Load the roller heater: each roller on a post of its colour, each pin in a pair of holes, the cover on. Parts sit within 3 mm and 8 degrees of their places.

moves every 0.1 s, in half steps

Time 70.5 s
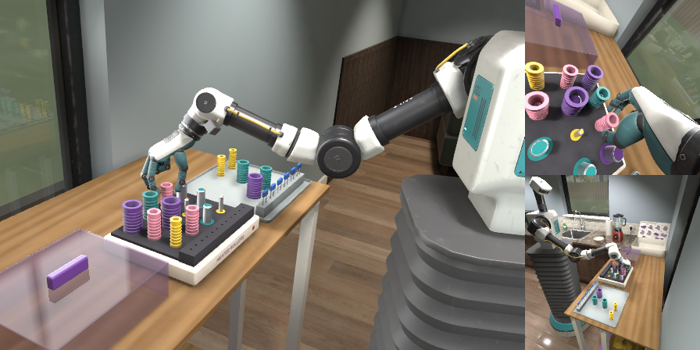C524 R449622510500600495405499468037t514520625i524573626m506572625r490542558l478541553e545588498

Rr500499504l500499504
Rt501501500r500500504
Rr500500502l501500502
R503488499r500500502
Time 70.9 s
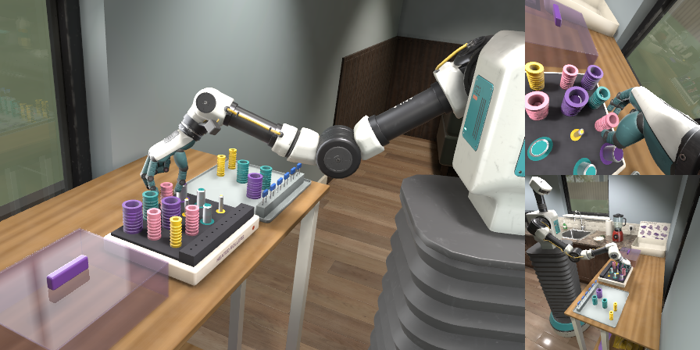C524 R449622510501600495405499468037t515521625i524573625m506573625r490541564l479539558e545588498

R503472499r500500502
R503444499l500500502
R503418502i500499500r500499501
R512416523500506500500
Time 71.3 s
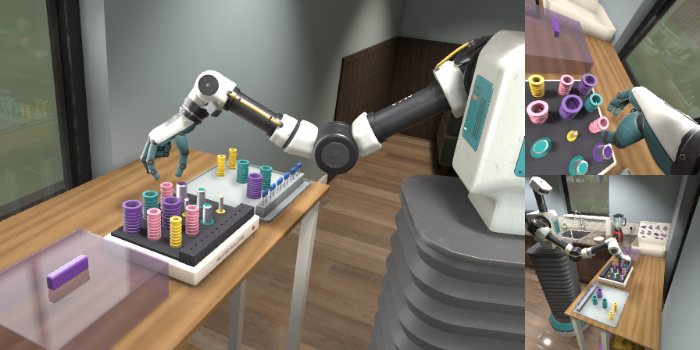C524 R449610511500600495405499468036t515521625i524572625m506573625r490540566l479539560e544586498

R522438556501512498500
R530472581503518499500m500499500
R534500594502520501500
R536518595502520501500
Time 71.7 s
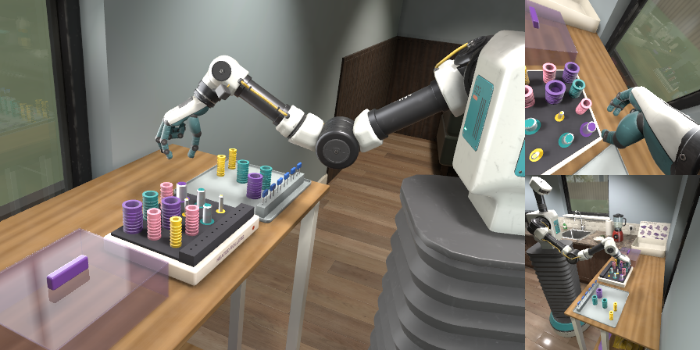C524 R455607528500600496402499481036t515521625i524572625m506572625r490540566l479539560e547586508

R535522596503518499500
R536522595503518499500
R536520595503520499500
R536520595503520499500
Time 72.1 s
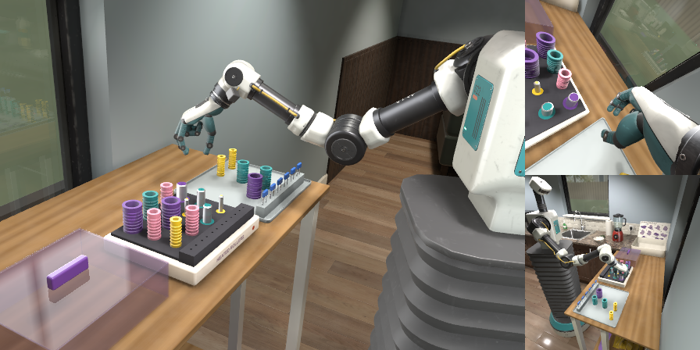C524 R462612549500600498400500494036t515521625i524572625m506572625r490540566l479539560e554588520

R534520594503520499500
R535522596502520501500
R534520594502520501500
R536520595503520499500
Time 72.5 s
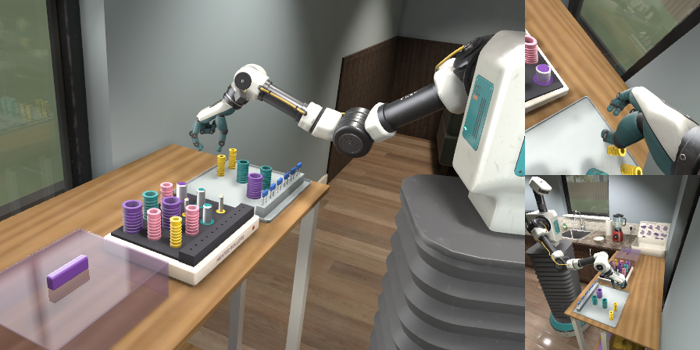C524 R469617569500600499400500509036t515521625i524572625m506572625r490540566l479539560e561587530

R536522595503520499500
R532522585502518501500
R527522570502514501500
R520522547503510499500
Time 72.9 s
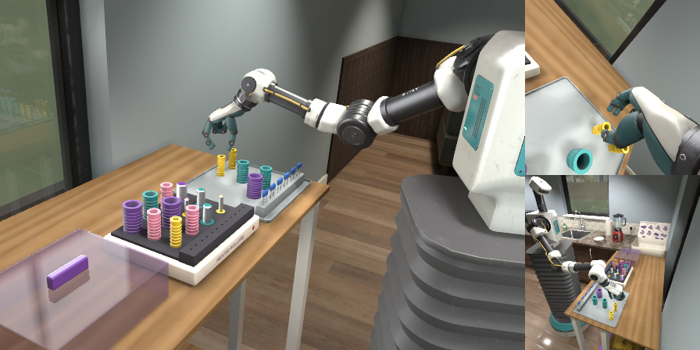C524 R475623587500600499402500521036t515521625i524572625m506572625r490540566l479539560e564583537

R510520522
R503514502502502501500
hold
hold
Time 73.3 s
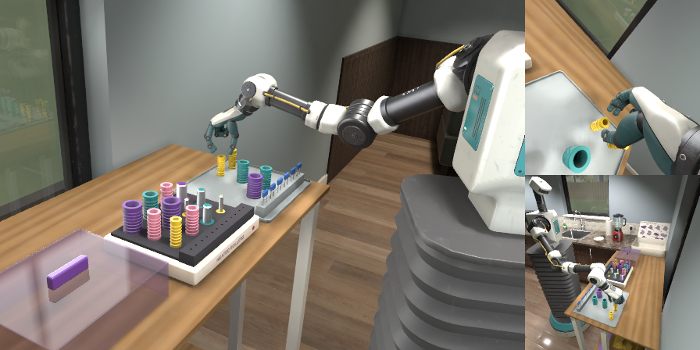C524 R476626589500600500403500522036t515521625i524572625m506572625r490540566l479539560e564583537

hold
R502498497
R501506498
R501514498
R502524497
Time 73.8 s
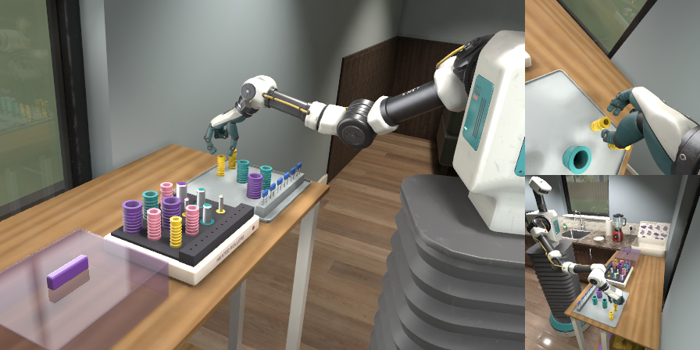C524 R476628589499600500402499522036t515521625i524572625m506572625r490540566l479539560e564583537

R502530497t500506500i500496500m500495500
R504524498
R504514498t500505500i500496500m500495500
Rt500505500i500496500m500495500
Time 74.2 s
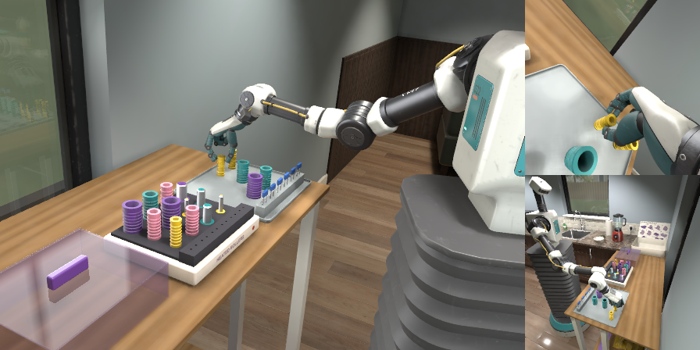C524 R476633589500600500402499522026t515526625i524568625m506567625r490540566l479539560e563584536

Rt500505500i500496500m500495500
Rt500505500i500496500m500495500
R502496497t500505500i500496500m500495500
Rt499500500i500496500m501500500
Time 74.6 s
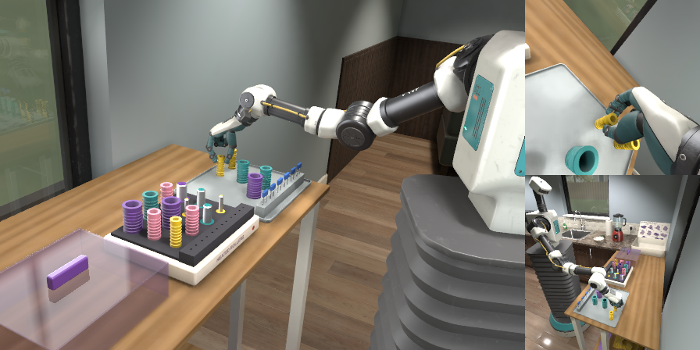C524 R476633589499600500403499522018t515530625i524564625m506562626r490540566l479539560e563584535

Rt500504499i499499500m500499499
Rt500509497i499498499m500497498r500500499l500500498
Rt501513496i499497499m499495498r500500497
R502494497t501509498l501500497
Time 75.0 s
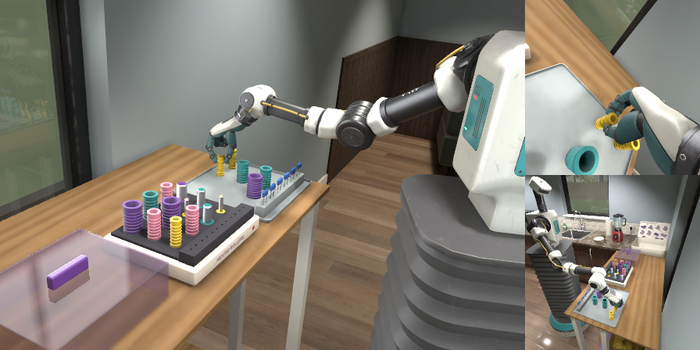C524 R476634589500600500402500522016t515531624i524564625m506563625r490540565l478539558e563584535

R502478497r500500497
R501462491r500500497l501501498
R497446466500494500500l500500498
R494442433500490500500r500500497l500500498
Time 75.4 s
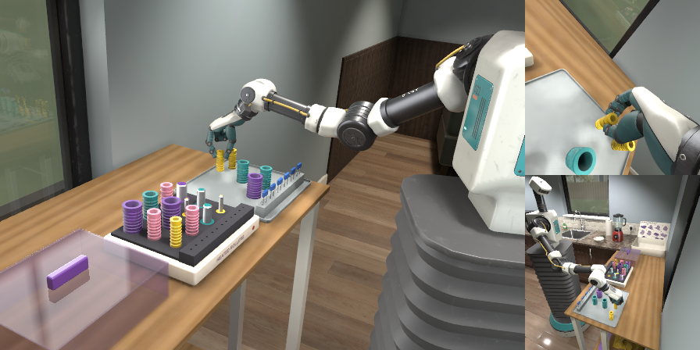C524 R475628586500600500402500521016t515531625i524564625m506562625r491540561l479540556e564585536

R488448408500486500500
R485462395500484500500t500510497r500500497l500501498
R483468389500484500500t500511497i499495498m500495498r499501498l500501498
R483470389498484499500t501512496m500494498l500501498
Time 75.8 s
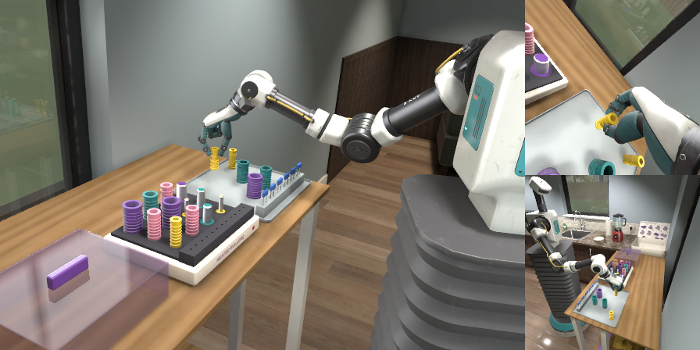C524 R472620568499600501401499512016t515532625i524564625m506562625r491540559l479540553e566591530

R484470392498484499500r500501499l500501498
R485470390500482500500r500501499
R485468390500482500500i499494499r500501499
R485468390500484500500
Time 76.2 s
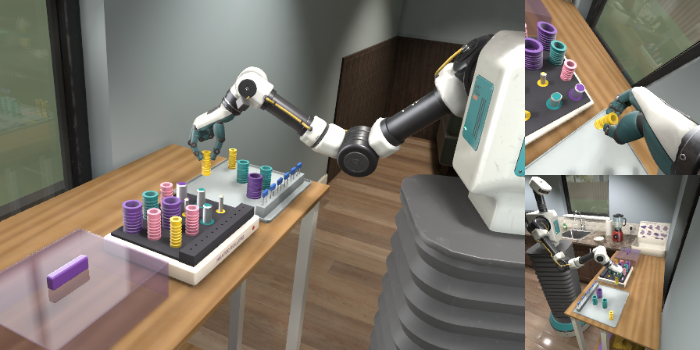C524 R468614543499600500400499498016t516532624i524564625m506562625r490541557l478542551e561596518

R482468391500484500500
R483470389500484500500t500511497i499494498r500501499
R484470392498484499500
R486472393498484499500
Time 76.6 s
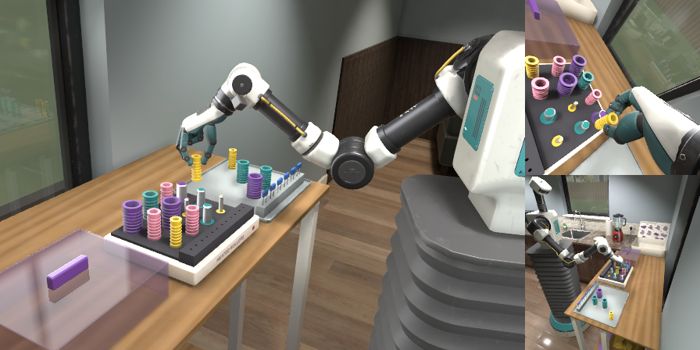C524 R465608520500600500401500487016t515532624i524563625m506562625r490542556l478542551e555597503

R487480403500484500500
R489490418500486500500
R494506452
R499516478
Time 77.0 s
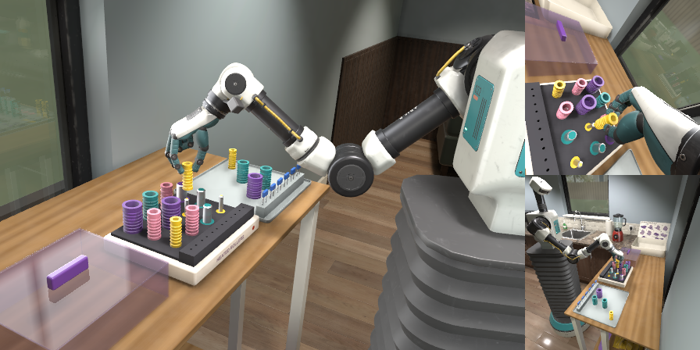C524 R462606504500600500403500478016t515532624i524563625m506562625r490542556l478542551e551596490

R501514494
hold
hold
hold
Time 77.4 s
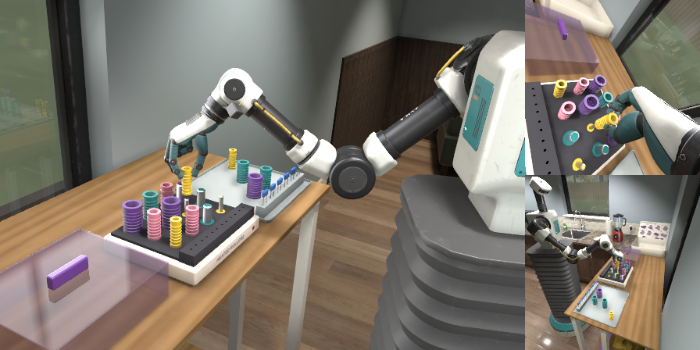C524 R462609503500600500402500478016t515532624i524563625m506562625r490542556l478542551e552596490

R504506498501500503500
R503516499501500505500
R503524499
R503526499
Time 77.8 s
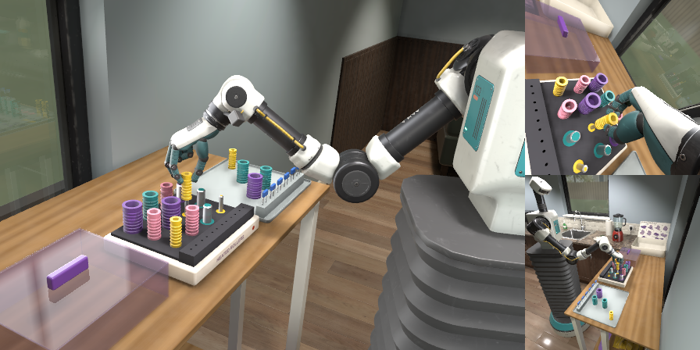C524 R462613503498600500403498478016t515532624i524563625m506562625r490542556l478542551e554598489

R504538498
R502544497
R502540497
R501526498t500508498i500496499m500495498
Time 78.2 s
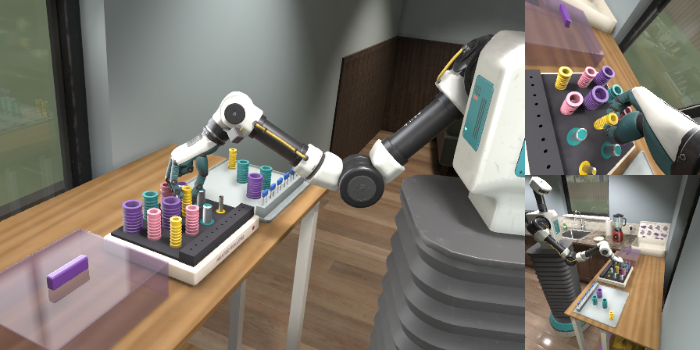C524 R462621503498600500403498478016t515532624i524563625m506562625r490542556l478542551e557601489

R501510498t500503499i500499499m500498499
R501502498t500499500i500501500m500501500
Rt500497500i500503500m500503500
Rt500495500i500505500m500505500
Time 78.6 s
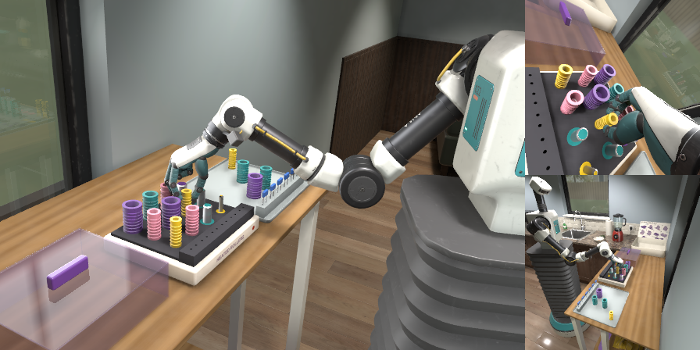C524 R462623504498600500403498478021t515529624i524566625m506564625r490542556l478542551e557601489

R504498498t500492500i500508500m500508500r500500503l500499501
Rt500495500i500504500m500506500r500499504l500498505
Rm501503500r500498508l500499504
R501496498l500499503
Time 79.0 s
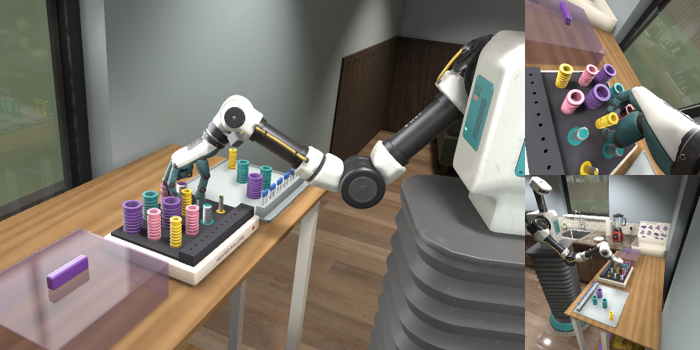C524 R462623504498600500403498478032t515523624i524571625m506571625r490540562l478540555e558601489

Rl500500502
R501486498r500500502
R502472497r500500502l501500502
R503446499
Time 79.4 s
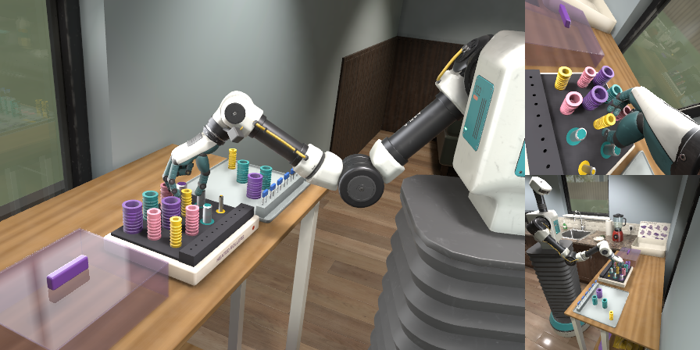C524 R462620504498600500403498478032t515523624i524571625m507571625r490540566l478540557e557601489

R503422502t500499500i500501500m500501500l500500502
R512418526t500493500i500507500m500507500l500500502
R525442555
R536474580
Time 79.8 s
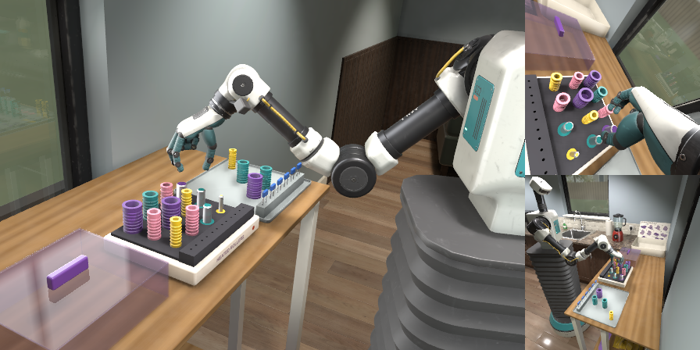C524 R465606512497600501403498478044t515517624i524577625m507577625r490540566l478540559e554598495

R538502591
R541516595
R540520592
R539520589
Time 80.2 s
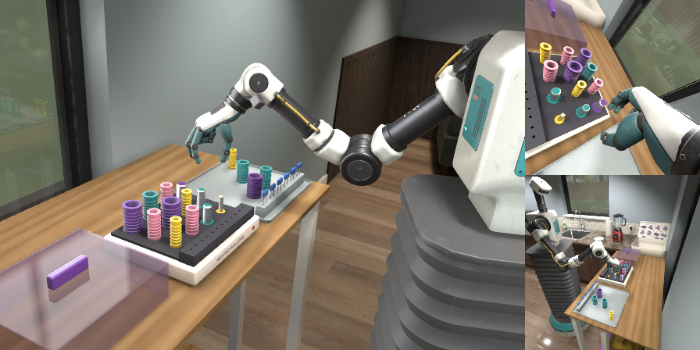C524 R473610532498600500403498478046t515516624i524577625m507578625r490540566l478540560e563599515

R539520589501500498500
R540518592
R539520594
R540520592498500499500
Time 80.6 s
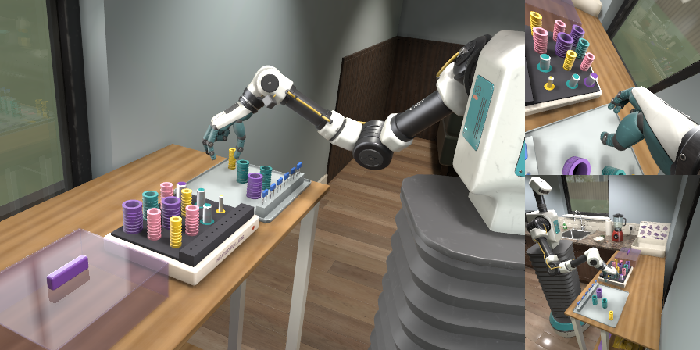C524 R481615552499600500403499478046t515516624i524577625m507578625r490540566l478540560e574595532

R540520592
R540518592
R540518592
R536520580
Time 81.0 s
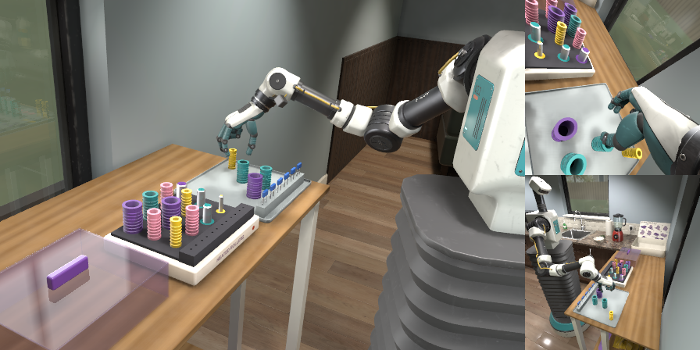C524 R489620572499600500403499478046t515516624i524577625m507578625r490540566l478540560e583588545

R529522567501500498500
R521524543
R509522520
R504514505
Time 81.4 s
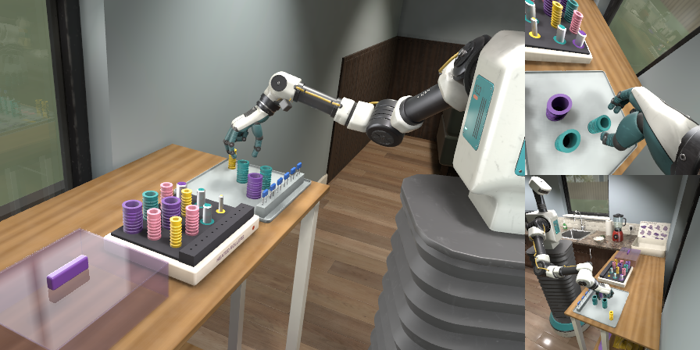C524 R493625580500600500403500477046t515516624i524577625m507578625r490540566l478540560e584585548

R501504498
hold
hold
hold
R502504497
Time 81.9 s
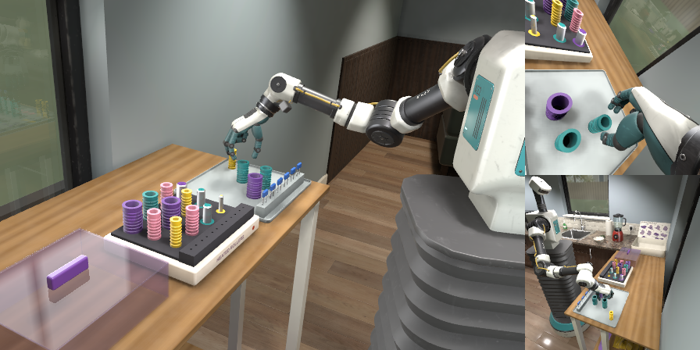C524 R493626580500600500403500478046t515516624i524577625m507578625r490540566l478540560e584585548

R502514497
R501526498
R499530497t500507500i500496500m500495500
R500524496
